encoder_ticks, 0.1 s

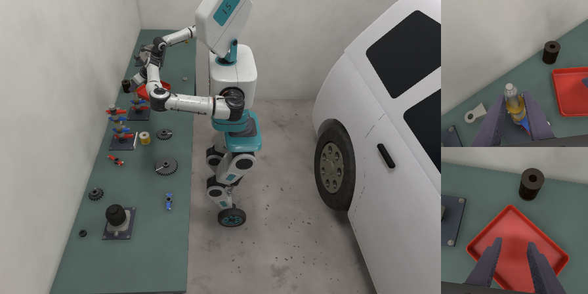R joints 84 70 -87 107 -106 70 39, 521 -365 111, 37 0 -93, -1 -100 0, 45. L joints 95 -1 -93 80 -118 64 60, 571 -158 191, 56 -32 -76, -50 -87 0, 31. Torso joints 351. Base. Camera 176 1150 1129, -6 -67 -74, -100 5 4
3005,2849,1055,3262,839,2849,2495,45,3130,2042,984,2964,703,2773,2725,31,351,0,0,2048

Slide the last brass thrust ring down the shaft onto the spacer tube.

3005,2849,1055,3262,839,2849,2495,45,3111,2041,971,2964,682,2761,2736,21,351,0,0,2048
